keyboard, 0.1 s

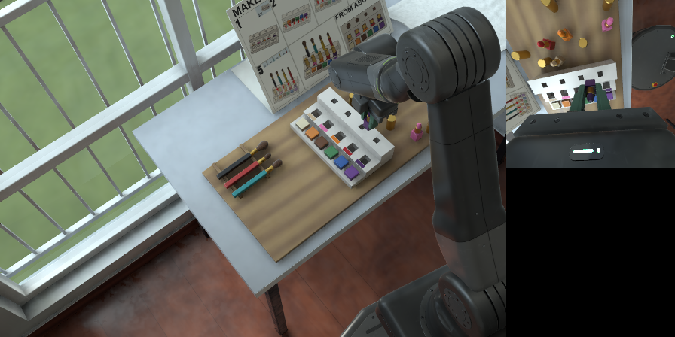R 154 1120 715, 0 100 1, 51 1 -86, 19. Base. Camera 1251, -9 88 47, 99 10 0

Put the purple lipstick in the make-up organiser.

> a3 f11 s17 q2 x19
